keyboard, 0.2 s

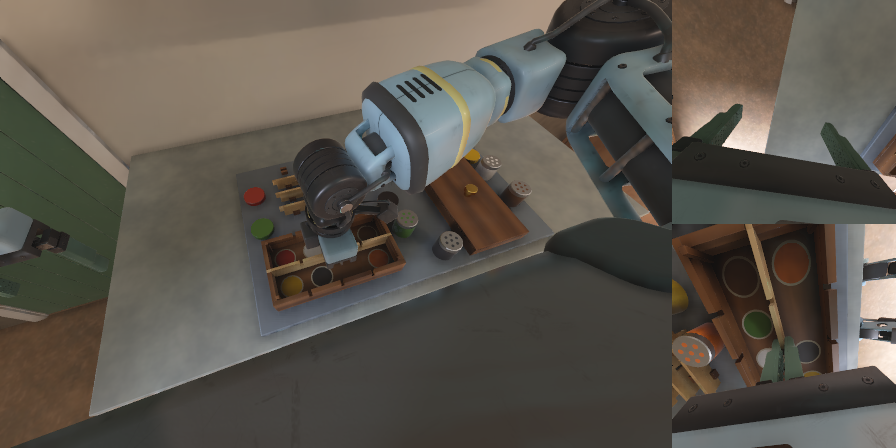R -8 418 192, 0 100 0, 32 0 -95, 4. L -422 343 123, 0 100 -1, 95 0 32, 110. Base. Head -19 58. Camera 462, 0 85 53, 100 0 0

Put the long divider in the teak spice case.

R> f3 x4
